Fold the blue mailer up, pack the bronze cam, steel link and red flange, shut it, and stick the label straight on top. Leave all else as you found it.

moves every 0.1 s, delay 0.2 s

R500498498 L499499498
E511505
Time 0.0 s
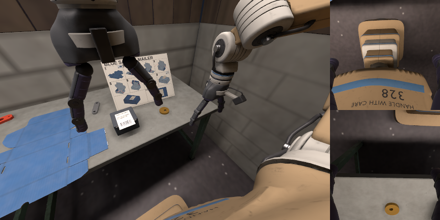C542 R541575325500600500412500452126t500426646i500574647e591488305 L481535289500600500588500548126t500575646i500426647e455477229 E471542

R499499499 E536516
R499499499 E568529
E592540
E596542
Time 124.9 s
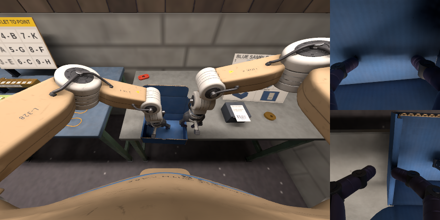C555 R532630318499599510400499504021t500479646i500517644e579535307 L492648325504597523401501515073t500545646i500455646e445550304 E500554

R491489498i500501500
Ri500497498
hold
hold
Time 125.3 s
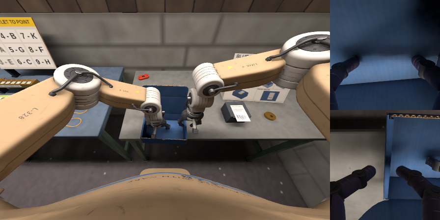C555 R530625317500599510400500504028t500479646i500523649e576533306 L492648325504597523401501515073t500545646i500456647e445549304 E500554

hold
hold
R500499500
R500499501 Lt500498501i500496501
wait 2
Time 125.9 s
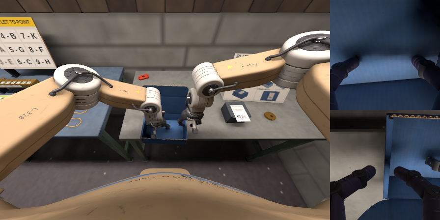C555 R530625317500599510400500504024t500479646i500520647e576533306 L492648325504597523401501515073t500545646i500456647e445549304 E500554

hold
R515492501499499515500t500504501i500494500 Li500497501
R529484504498499529500 Lt500499500
R537482508498498536500t500504500i500494499e610512454
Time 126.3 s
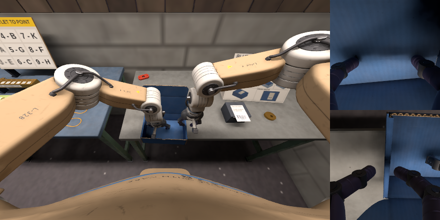C555 R530625317500599510400500504024t500479646i500520647e576533306 L492648325504597523401501515073t500545646i500455646e445549304 E500554

R535484512498498537500t500506500i500494500e590518444
R532486517498498537500t500506500i500494500e565520446 Li500497502
R530489521499498536500t500505500i500495500
R526492522499498532500t500506500i500494500
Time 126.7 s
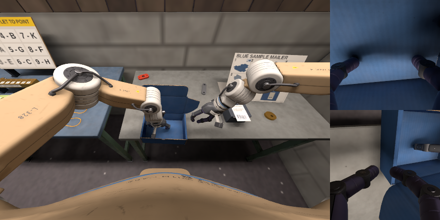C555 R541618321455589506411455503012t500484646i500513647e616537290 L491647325504597523401500515073t500546646i500456646e444549304 E500554

R519495521500499524500t500506500i500494500
R510497525500500514500t500505500 Lt500498501
R503499530t500508496i500488494
R498500527t500511495i500484492 Lt500497501
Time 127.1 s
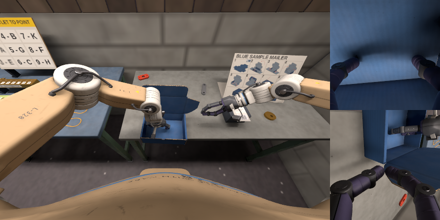C555 R551615330421561503439421503000t500492646i500507647e626545279 L491648325504597523401501515073t500546646i500456646e444549304 E500554

R495501519t500505498i500493497
R493501512t500503499
R490501507
R480502503t500503498i500494497 Lt500497500
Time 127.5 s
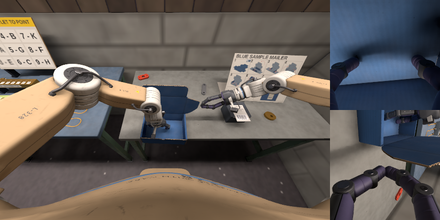C555 R552615341418557503443418503000t500494646i500506647e620547286 L491648325504597523401501515073t500545646i500456646e444549304 E500554

R473503497
R479503482501506501500
R490502469501512503500
R493501465501515504500i500495498e531510464
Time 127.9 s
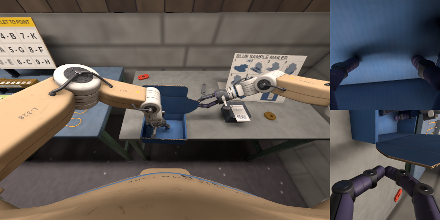C555 R544617343418557503443418503000t500493646i500506647e616549289 L491648325504597523401501515073t500545646i500456646e444549304 E500554

R488501468501515504500t500514493i500480489
R481500474501516504500t500525485i500465476
R476500478501518504500t500530480i500459467
R473499484501519504500t500530480i500460468
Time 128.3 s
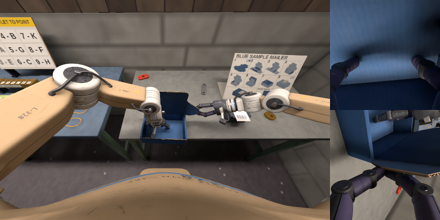C555 R539617331418554520448416512000t500493646i500504646e627553276 L491647325504597523401501515073t500545646i500456646e443549304 E500554

R472498490502519504500
R470497497502520504500i500460468
R471497503502521504500 Lt500496501
R471498510503521503500
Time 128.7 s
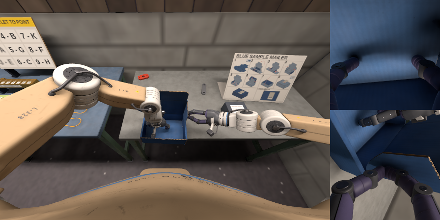C555 R529618325424549543457413524000t500494645i500503646e628561271 L491647325504597523401501515073t500545646i500456646e444549304 E500554

R473498516503521503500e465536511
R480499522502516502500t500524485i500466476
R485500524501510501500t500518489i500474483
R492499515501505500500t500512493i500483490 Lt500497500
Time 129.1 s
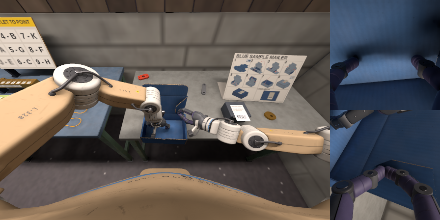C555 R518617330439544566470410532000t500494645i500503646e617575274 L491647325504597523401501515073t500545646i500455647e444549304 E500554

R498498503501501500500t500505497i500492496
R504499488500497500500t500501499i500499499
R511499477500494499500t500501499i500499499
R516500477499489498500t500501499
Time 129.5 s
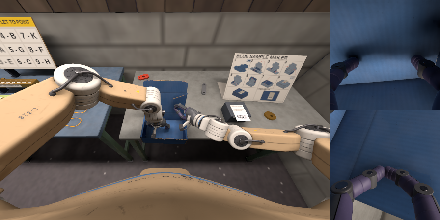C555 R515617336444542571474409534000t500493645i500504646e611578277 L492647325504597523401501515073t500545646i500455647e444549304 E500554

R518500482498483498500
R522501487498481497500
R524501490497481497500
R525501495497480497500
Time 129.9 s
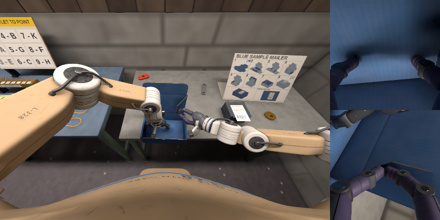C555 R521617328435544561467410530000t500491645i500505646e621571273 L492647325504597523401501515073t500545646i500455647e444549304 E500554

R526499496497481497500i500499499 L498505497
R527493483498488498500t500492501i500509502 L498483493
R525487468t500473502i500528503 L497457488i500498501
R515489472t500464501i500539501 L493439484t500501500i500502500e488460506
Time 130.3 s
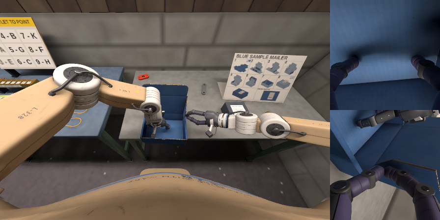C555 R531617324423549540456413522000t500491645i500505646e629559269 L491647325504597523401501515073t500544646i500455647e444549304 E500554

Rt500471499i500532499 L490443482t500502500i500503499e490457504
Re499500502 L491463489t500503500e495469501
Rt500496499i500507499 L495486496e499488500
Re500498501 Le502498500
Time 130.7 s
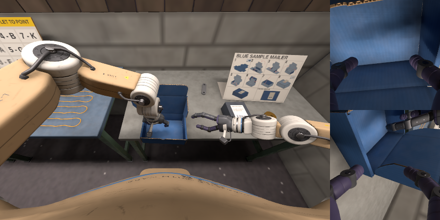C555 R538614315422550537455413521065t500458646i500539648e635554261 L489627319504597523401501515072t500543646i500454647e439535306 E500554

hold
Ri500499500
hold
R499498499t500501501
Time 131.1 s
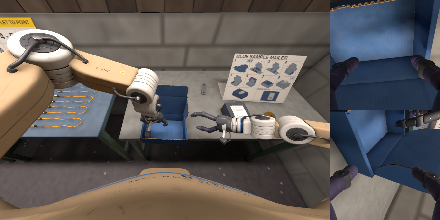C555 R538615315421550537455413521076t500454645i500546647e635554261 L488624318504597523401500515073t500545646i500456647e439532305 E500554

R489500495501499493500 L489496500498500495500t500496500i500505500
R472503487502498480500 L472492500495500485500
R459505485503497472500t500501500e465502558 L459489499493500478500t500496500i500505500
R456506489504496469500 L456488500492500476500t500495500i500505500
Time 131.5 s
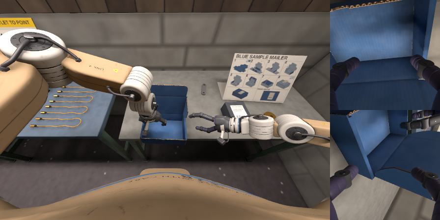C555 R535615314425555536448417520074t500454646i500545647e633554263 L485623318509597521401506515069t500543646i500458647e434532306 E500554

R460507498504496469500 L460489502492501477500t500495500i500505500
R464508507505497470500 L466490504493501479500t500495500i500505500
R467511513505498470500 L468492507494500480500t500495500i500505500
R473513516505499472500e393473527 L469494512494500480500t500495500i500505500e463509470
